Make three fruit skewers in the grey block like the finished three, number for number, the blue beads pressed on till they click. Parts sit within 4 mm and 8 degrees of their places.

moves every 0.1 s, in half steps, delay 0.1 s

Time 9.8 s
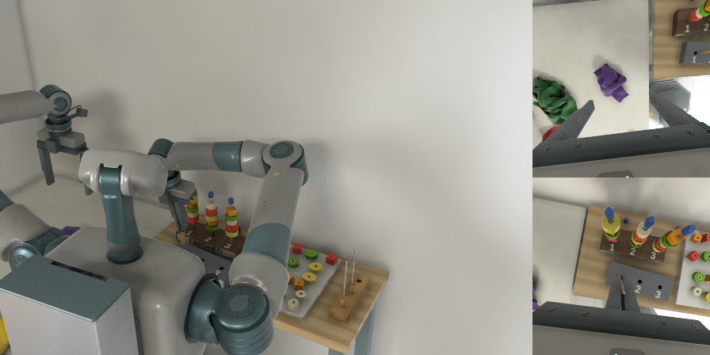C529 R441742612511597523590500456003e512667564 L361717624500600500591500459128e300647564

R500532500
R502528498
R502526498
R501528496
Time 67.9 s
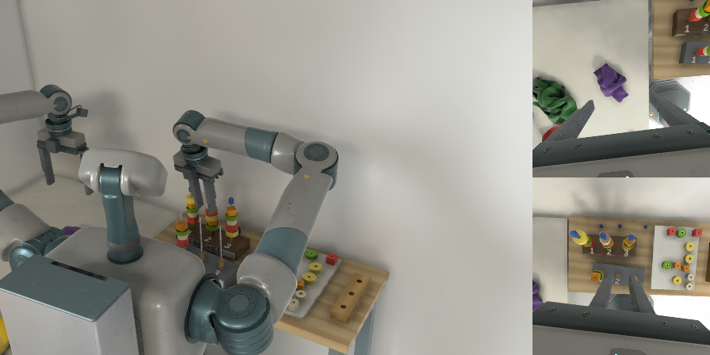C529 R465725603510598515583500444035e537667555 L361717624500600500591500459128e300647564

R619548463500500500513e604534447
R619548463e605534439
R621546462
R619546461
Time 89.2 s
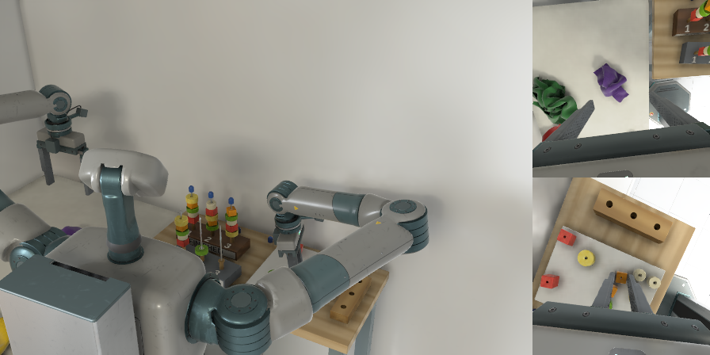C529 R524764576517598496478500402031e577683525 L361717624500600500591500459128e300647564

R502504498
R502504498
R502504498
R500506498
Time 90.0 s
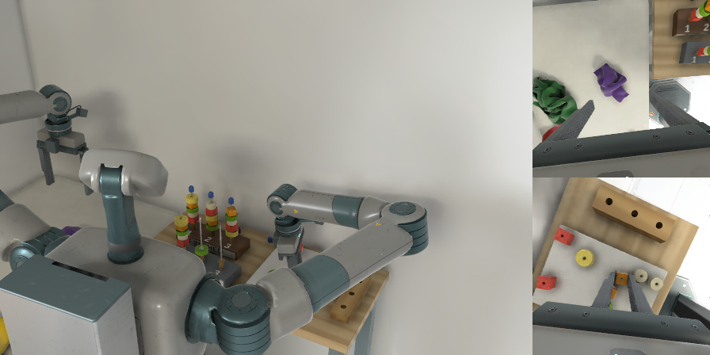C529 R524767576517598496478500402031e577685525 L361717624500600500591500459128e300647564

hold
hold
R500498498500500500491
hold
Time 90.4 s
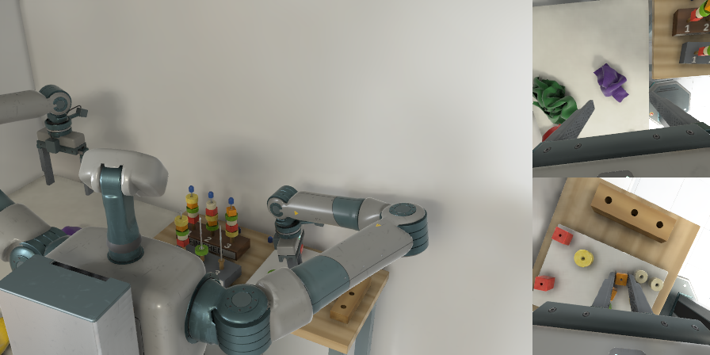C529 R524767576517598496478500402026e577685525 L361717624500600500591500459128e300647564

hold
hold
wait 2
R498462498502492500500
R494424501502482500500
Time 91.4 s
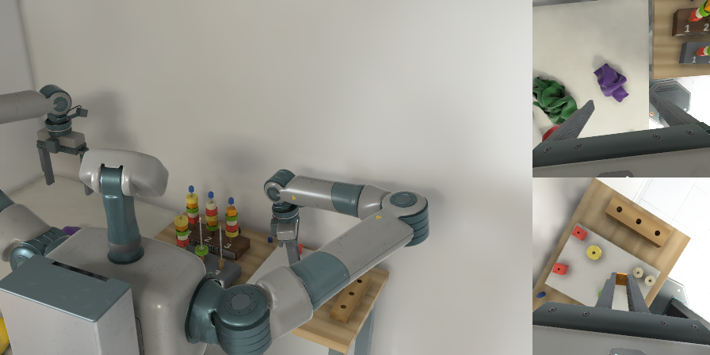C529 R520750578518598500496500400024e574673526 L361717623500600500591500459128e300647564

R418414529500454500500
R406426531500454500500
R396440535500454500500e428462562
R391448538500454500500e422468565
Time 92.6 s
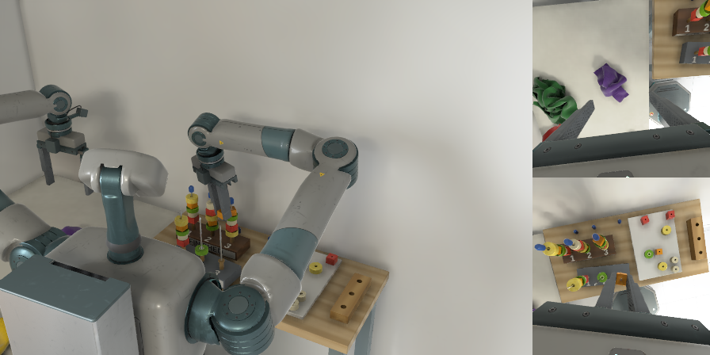C529 R467719597513598512572499431024e534657553 L361717624500600500591500459128e300647564

R429510523500468502500
R459528511
R486526502500492502500
hold
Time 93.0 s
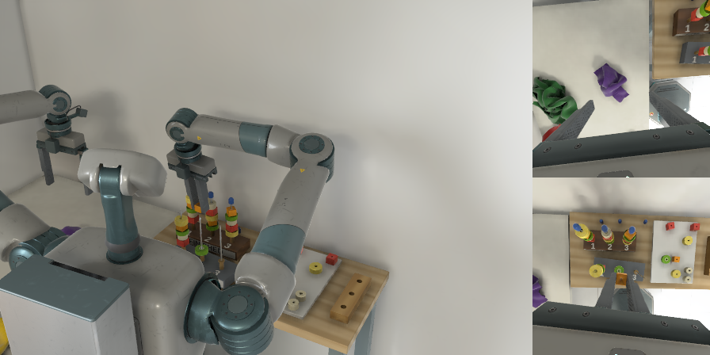C529 R456721601510599514583500444024e527660557 L360717624500600500591500459128e300647564

hold
R501500496
hold
R502502498
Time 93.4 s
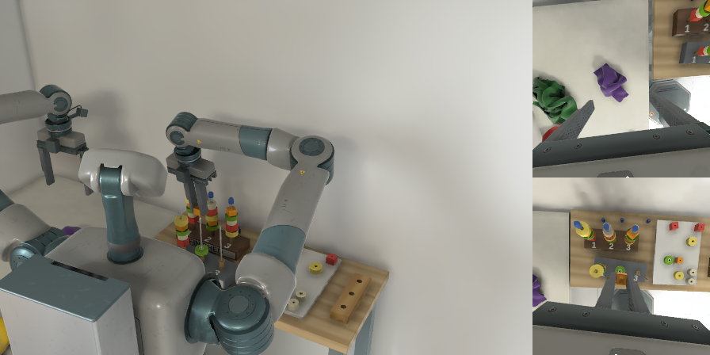C529 R455722601509599514583500445024e527660557 L361717623500600500591500459128e300647564

R502512498
R500528498
R500548498
R500566498e498534513
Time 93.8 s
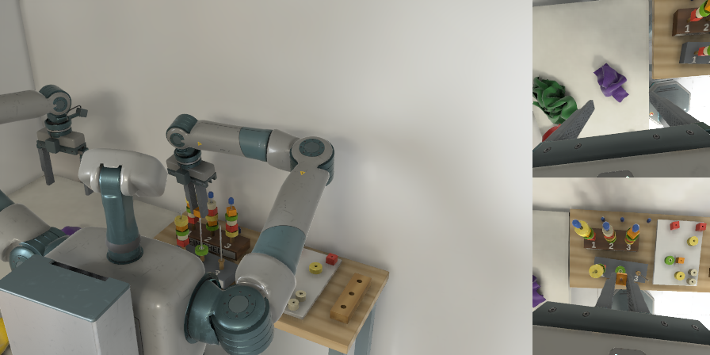C529 R455726601509599514583500445024e528663558 L361717623500600500591500459128e300647564

R502582498
R502594498
R502592498
R502580498
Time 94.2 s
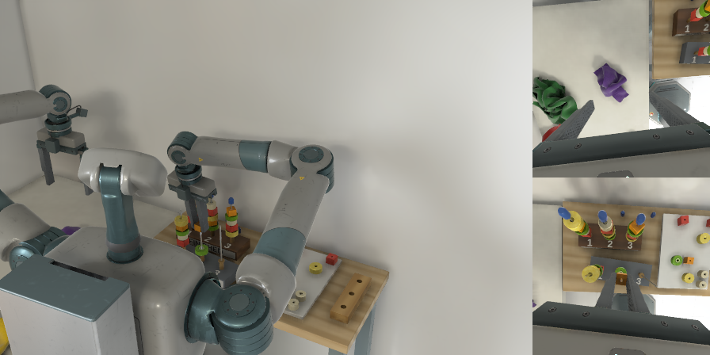C529 R455740601509599514583500445024e528671560 L361717624500600500591500459128e300647564

R499558496
R499540496
R502522498
R502514498
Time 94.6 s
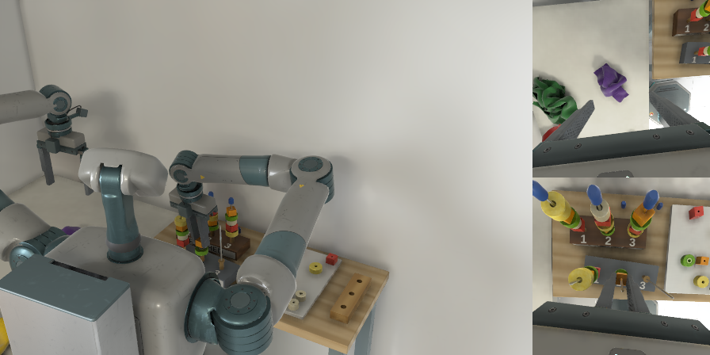C529 R455750601509599514583500445024e528676561 L361717624500600500591500459128e300647564

hold
R502502498502500500512
hold
hold
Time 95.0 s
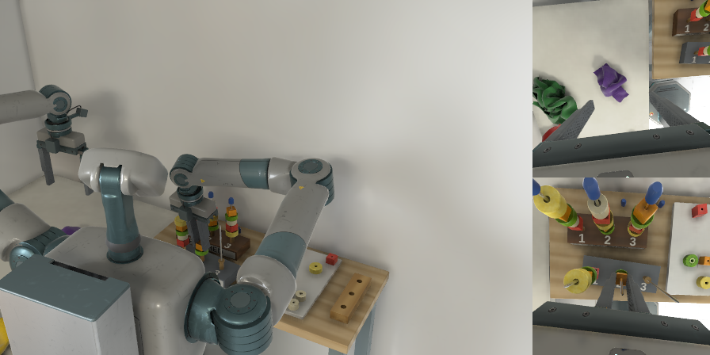C529 R455752601509598515583500445036e528677561 L361717624500600500591500459128e300647564

R500498498500500500500
hold
hold
hold
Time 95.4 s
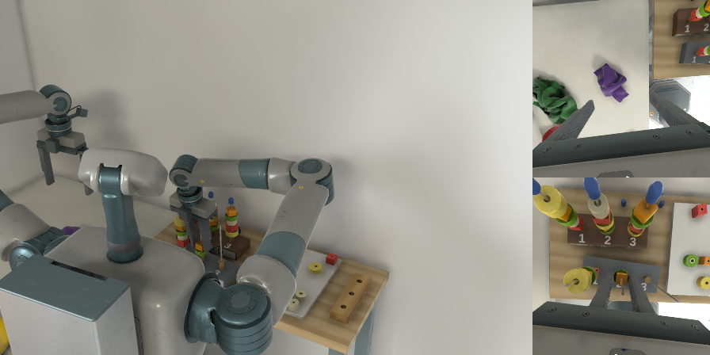C529 R455752601509598515583500445036e528677561 L361717624500600500591500459128e300647564

R502462498
R502424498
R502388498
R503376495
R515374495
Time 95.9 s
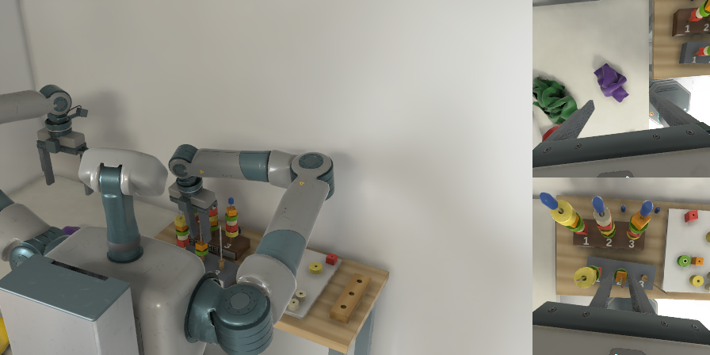C529 R455737601509598515583500445036e528668559 L361717623500600500591500459128e300647564

R533382494
R568416494
R598458491
R618502489e592510455
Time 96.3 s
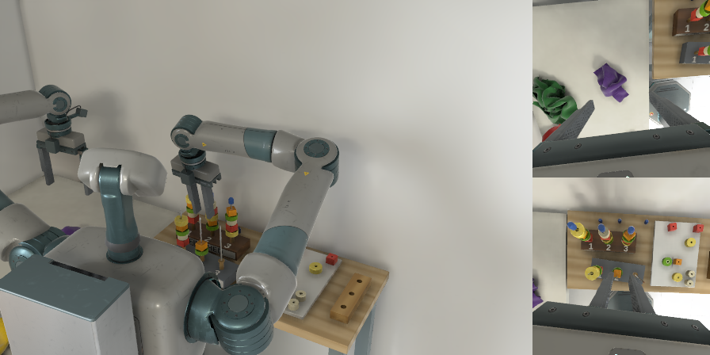C529 R465721601509598515583500445036e535660554 L360717623500600500591500459128e300647564

R624528488e595524453
R622542489
R622546489500500498513
R622546489
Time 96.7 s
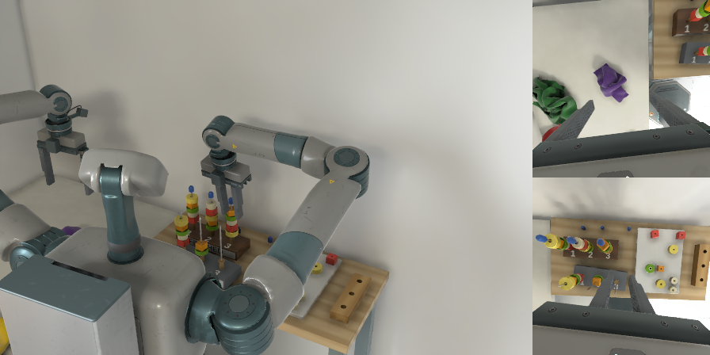C529 R483726599509598515583501445036e552665545 L361717624500600500591500459128e300647564

R622548489
R622548489
R620548491
R622546489
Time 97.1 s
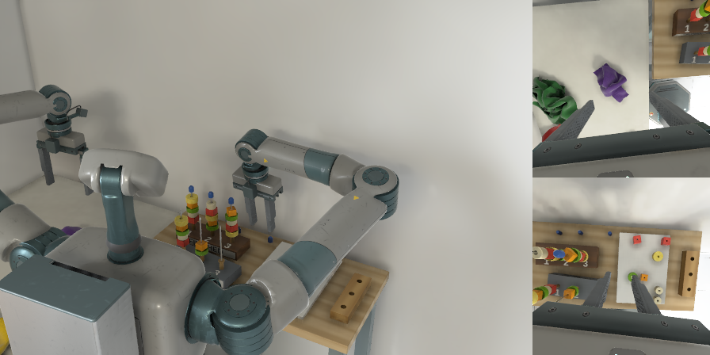C529 R504734598509598515583500445049e566673535 L361717623500600500591500459128e300647564

R622546491e565538434
R622548489e558532435
R616552490
R598566491
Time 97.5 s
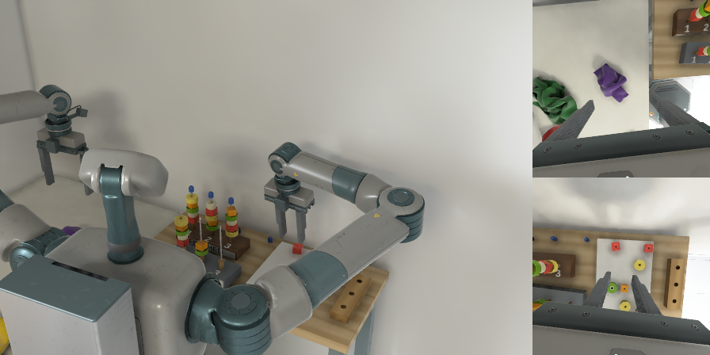C529 R527744597510598514583500445049e577679523 L361717623500600500591500459128e300647564

R576578493
R546574494
R522560496
R506534497
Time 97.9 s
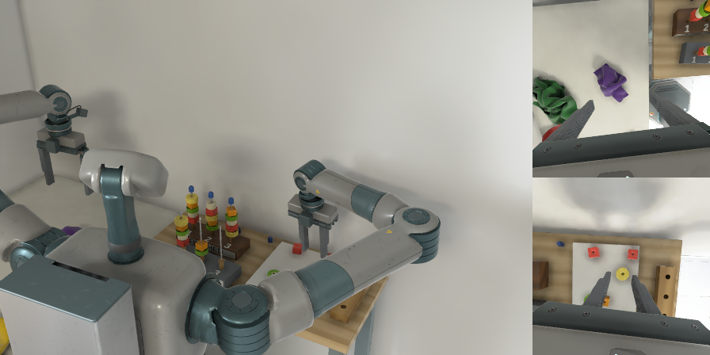C529 R537756596510599514583500445049e582687518 L361717624500600500591500459128e300647564

R500514498
hold
hold
R502518498
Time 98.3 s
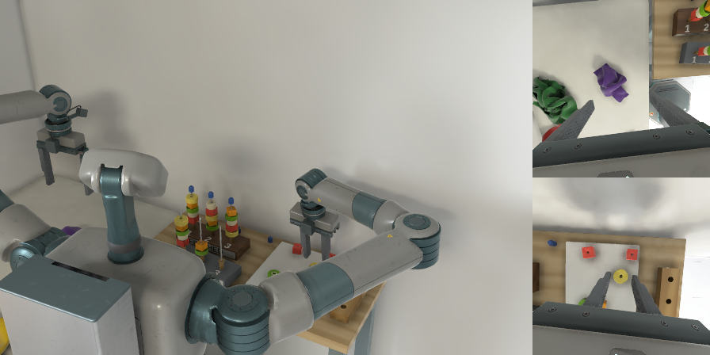C529 R537759596510598515583500445049e582688518 L361717623500600500591500459128e300647564

R502536498
R500544498
R500538498
R500526498
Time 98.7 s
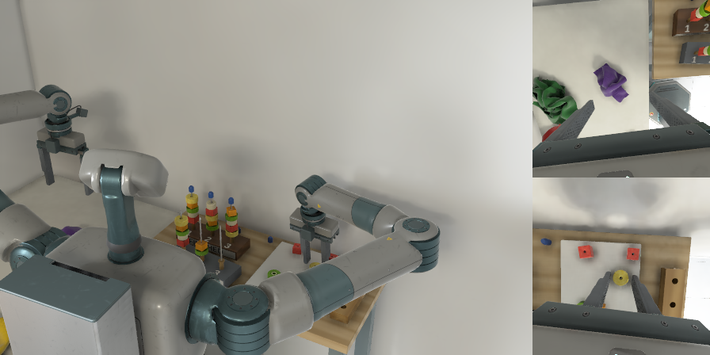C529 R537765596510598514583500445049e582691518 L361717624500600500591500459128e300647564

R501516496
R502506498
hold
hold
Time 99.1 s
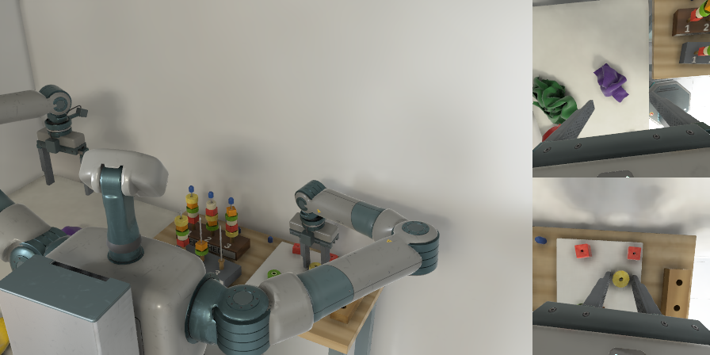C529 R537767596510598515583500445049e582693518 L361717623500600500591500459128e300647564

R500498498500500500485
hold
hold
hold
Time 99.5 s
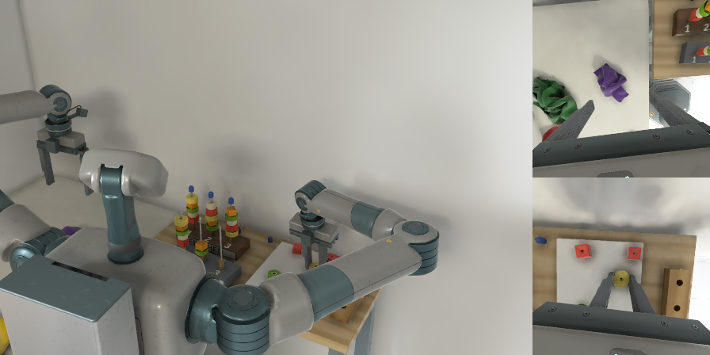C529 R537767596510598514583500445035e582693518 L361717624500600500591500459128e300647564

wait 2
R491464497500498500500
R475432498500494500500
R445414502500490500500
R415420503500488500500e469452542
R395428506500486500500e454452559
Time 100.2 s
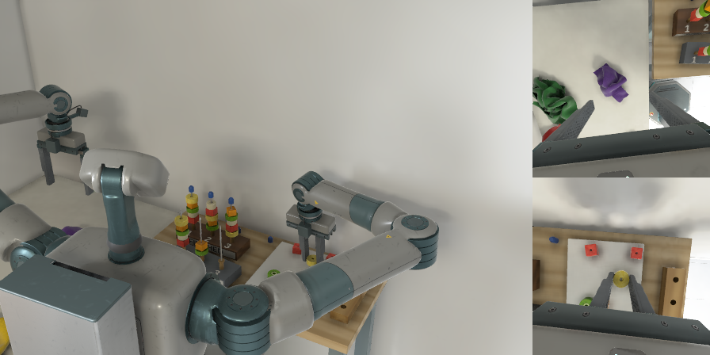C529 R532757596509598515585500448035e579686522 L361717623500600500591500459128e300647564

R387432506500484500500
R385434504500484500500
R385434504500484502500
R385434504500484502500
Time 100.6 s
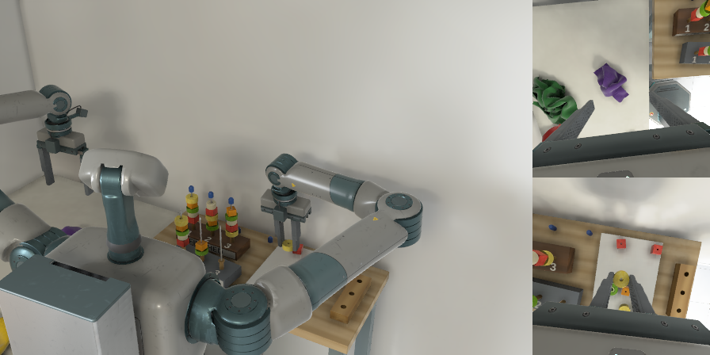C529 R512746598508598516590499456035e570678532 L361717624500600500591500459128e300647564

R385434506500484502500
R385434506500486500500
R385436506500486500500
R385434504500484500500e418452553
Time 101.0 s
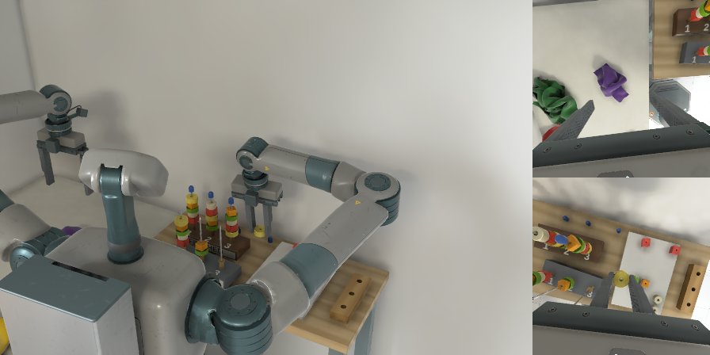C529 R493734599507598516593500464035e557671543 L361717624500600500591500459128e300647564

R385436504500484502500e415452548
R385434504500484502500
R387438504500486502500
R389452503500486500500
